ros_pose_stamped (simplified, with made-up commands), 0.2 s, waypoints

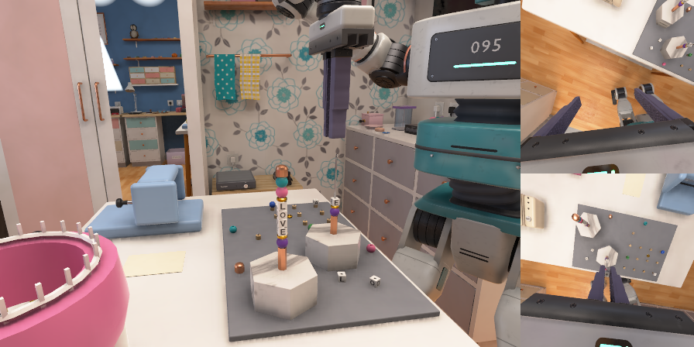R 458 -95 1014, 0 0 -100, -47 -88 0, 12. L 355 234 1065, 0 0 -100, 0 -100 0, 128. Base. Camera 868 231 1078, -60 -76 -25, -78 63 -2
right_pose: {position: {x: 0.4576, y: -0.0947, z: 1.0138}, orientation: {x: -0.970, y: 0.244, z: -0.001, w: 0.000}}
right_gripper: {position: 0.0116}
left_pose: {position: {x: 0.3546, y: 0.2339, z: 1.0654}, orientation: {x: 1.000, y: 0.000, z: 0.001, w: 0.000}}
left_gripper: {position: 0.1280}
base: {forward: 0.0000, left: 0.0000, turn_left: 0.000}

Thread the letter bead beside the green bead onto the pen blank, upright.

right_pose: {position: {x: 0.4576, y: -0.0947, z: 0.9978}, orientation: {x: -0.971, y: 0.240, z: -0.002, w: -0.003}}
right_gripper: {position: 0.0095}
left_pose: {position: {x: 0.3543, y: 0.2334, z: 1.0650}, orientation: {x: 1.000, y: 0.000, z: 0.000, w: 0.000}}
base: {forward: 0.0001, left: 0.0000, turn_left: 0.000}
